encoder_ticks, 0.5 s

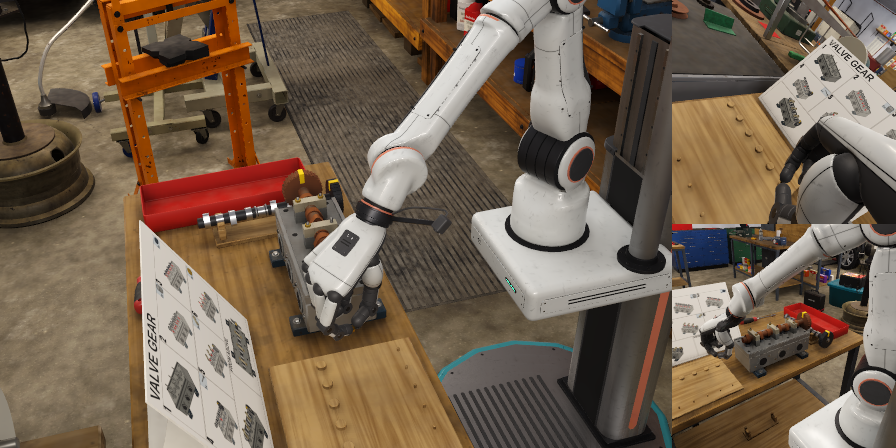R joints -22 3 125 5 18 -18, 544 234 90, 0 0 -100, 89 45 0, 0, tips 25 54 154, 26 79 157, 9 62 98, -14 58 87, -31 57 79. Torso joints 472. Base. Camera 758 1172 958, -17 -81 -56, -97 24 -5
1792,2082,3472,2110,2247,1849,0,25,54,154,26,79,157,9,62,98,-14,58,87,-31,57,79,472,0,0,2048

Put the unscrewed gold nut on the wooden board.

1718,2098,3525,1659,2191,2441,0,25,56,154,26,77,156,9,62,99,-14,58,88,-30,56,79,472,0,0,2048
